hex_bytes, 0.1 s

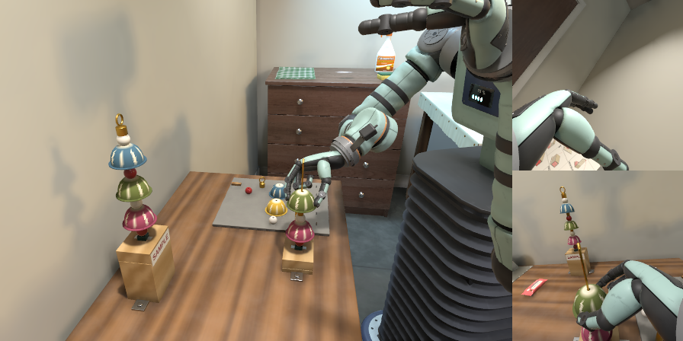R 84 337 550, -32 63 -71, -91 0 41, 28, tips 13 12 104, 12 66 105, 6 38 53. L 98 8 305, -98 -1 20, 19 34 92, 81, tips 13 10 103, 18 -89 104, 3 -90 105. Base. Camera 483, -1 45 89, 100 1 0

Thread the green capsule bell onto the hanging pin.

7D67FF81B800800800D787FE7E880C7FC81E809800800800800800800800800800000800800800800800800800800800800800800
